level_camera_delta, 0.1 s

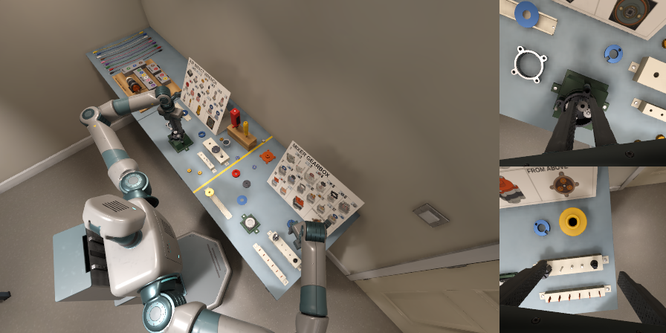R 201 1020 179, 0 100 0, 42 0 -91, 128. L -429 1054 849, 0 100 0, 94 0 -34, 23. Base. Camera 1173, -1 87 49, 100 1 0

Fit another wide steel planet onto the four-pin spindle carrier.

R500500500 L501504500500499500477 B500500500
